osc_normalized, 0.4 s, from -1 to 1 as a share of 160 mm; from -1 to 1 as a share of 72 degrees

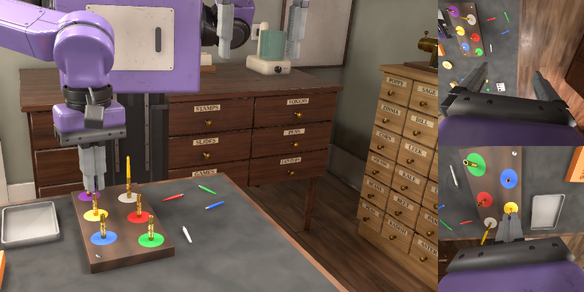R 536 -77 879, 0 0 -100, 31 -95 0, 4. L 563 168 1091, 0 0 -100, 0 100 0, 94. Camera 1166 -35 1179, -91 23 -36, 22 97 5

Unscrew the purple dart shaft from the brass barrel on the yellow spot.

[0.000, 0.000, 0.000, 0.001, -0.001, -0.046, 0.66, 0.000, 0.000, 0.000, 0.000, 0.000, 0.000, -1.00]
